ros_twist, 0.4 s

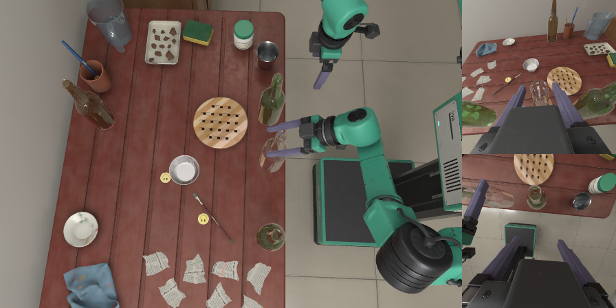R 413 -219 293, 0 0 -100, 0 -100 0, 80. L 518 -44 227, 79 0 -61, -1 -100 0, 56. Camera 605 219 1080, 2 -26 -97, -100 -4 -1

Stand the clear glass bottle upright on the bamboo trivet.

right_twist: {linear: {x: 0.000, y: 0.000, z: 0.000}, angular: {x: 0.00, y: 0.00, z: 0.00}}
right_gripper: {position: 0.080}
left_twist: {linear: {x: 0.000, y: -0.001, z: -0.001}, angular: {x: 0.01, y: 0.00, z: 0.00}}
left_gripper: {position: 0.013}
